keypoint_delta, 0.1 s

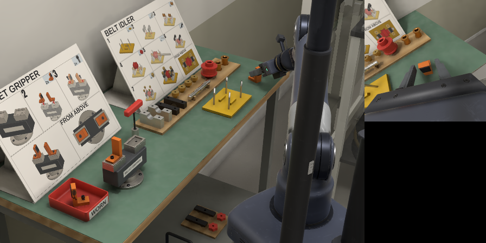R 282 991 1932, -52 58 63, 78 1 63, 50. Base. Camera 1934, 0 53 85, 100 -1 0

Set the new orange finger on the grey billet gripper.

R500500500530500524471499476 B500500500
